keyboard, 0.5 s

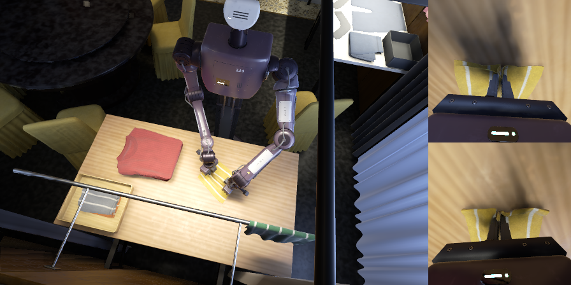R 35 1448 527, 7 100 -6, 67 0 74, 4. L 143 1449 428, -12 99 10, -67 -1 -74, 8. Base. Camera 2265, 4 89 45, 100 -4 0

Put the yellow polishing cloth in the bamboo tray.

R> r29 k1 L> a1 r28 j1 x3
